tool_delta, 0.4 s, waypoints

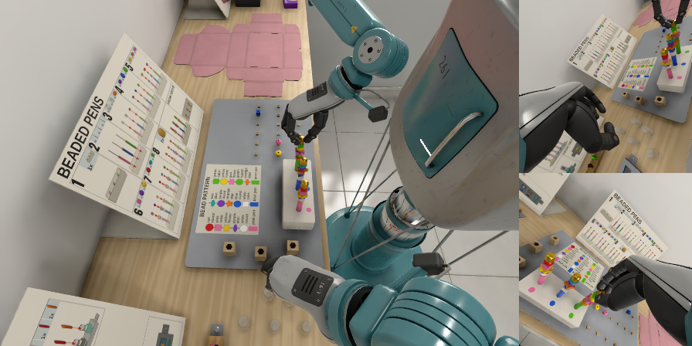R 89 484 410, 0 100 -1, -100 0 8, 7, tips 15 36 125, 23 58 125, 6 59 126. L 48 448 84, 0 100 0, 85 0 -53, 13, tips 17 -27 106, 17 -66 107, 6 -44 74. Base. Camera 660, -1 84 55, 100 1 0

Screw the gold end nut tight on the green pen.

R500500500500499488506t500496500i500504500m500502500 L501500500500499500501t500500500i500500501m500500499 B500500500
